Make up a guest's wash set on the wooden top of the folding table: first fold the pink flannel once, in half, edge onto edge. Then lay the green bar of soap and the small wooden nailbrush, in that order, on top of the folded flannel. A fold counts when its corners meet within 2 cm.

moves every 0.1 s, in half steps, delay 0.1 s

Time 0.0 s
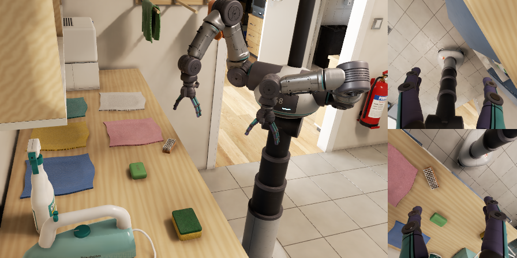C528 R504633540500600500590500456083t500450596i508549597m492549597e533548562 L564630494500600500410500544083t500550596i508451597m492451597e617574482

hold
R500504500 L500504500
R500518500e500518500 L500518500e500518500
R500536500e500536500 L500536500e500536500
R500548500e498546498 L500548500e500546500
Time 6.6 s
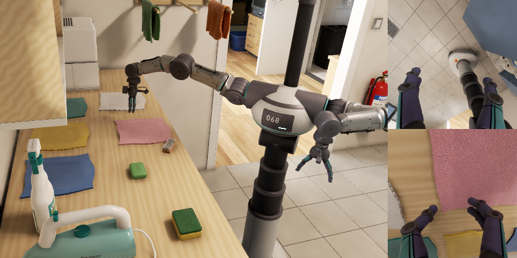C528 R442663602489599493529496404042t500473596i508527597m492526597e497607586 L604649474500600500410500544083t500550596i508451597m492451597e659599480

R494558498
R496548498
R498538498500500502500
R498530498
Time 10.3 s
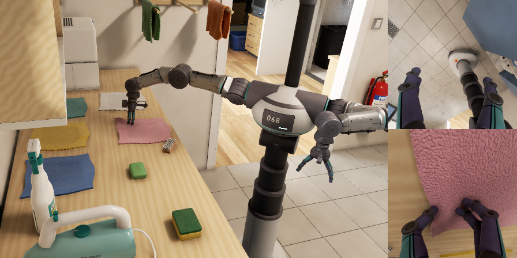C528 R441678601488599493530497405028t500475596i508518597m492509597e496617588 L605649474500600500410500544083t500550596i508451597m492451597e659599480

hold
hold
Ri500495500
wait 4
Rt500508499i500494499m500493497
Rt500523492i500483494m500482490
Rt500535482i500474488m500474483
R502510502t500534479i500473486m500475482
Rt500525483i500478488m500478485
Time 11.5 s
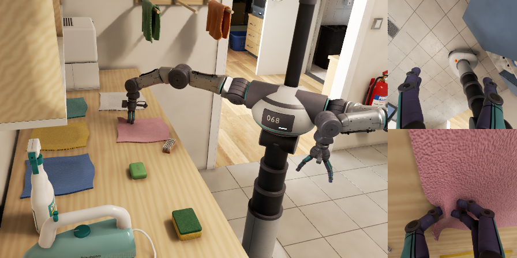C528 R441679601488599492530496405005t500488592i508509594m492500593e496618588 L604649474500600500410500544083t500550596i508451597m492451597e659599480

hold
Rt500525484m500477485
Rt500525483i500480488
Rm500477484
R500506500502500500500m500476484
R502490492510502502500
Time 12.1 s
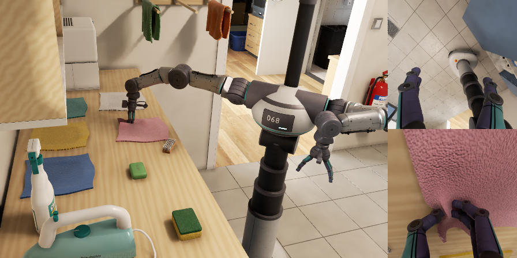C528 R441679601488599492530496405003t500489592i508505594m492500593e496618588 L604649474500600500410500544083t500550596i508451597m492451597e659599480

R506470482520504506500t500526482
R510458470530504510500i500481487m500476482
R514456462536506510500t500528481
R516464456538506510500t500528480
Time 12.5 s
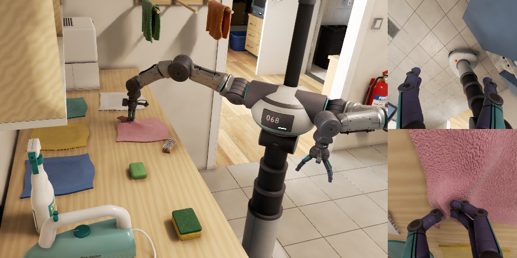C528 R442674597484599506528510405002t500487593i508503593m492498594e496606580 L604649474500600500410500544083t500550596i508451597m492451597e659599480

R516474450538506512500
R518484442536506512500
R520494438536504512500
R520508442532504510500
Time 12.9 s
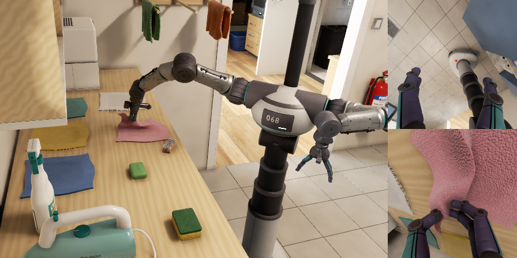C528 R446668586476590536521541411002t500487594i508503593m492498594e499599558 L604649474500600500410500544083t500550596i508451597m492451597e659599480

R516520450528504508500
R512528458524504508500
R510532468520504506500m500477482e520562440
R506522482512502504500e512542466
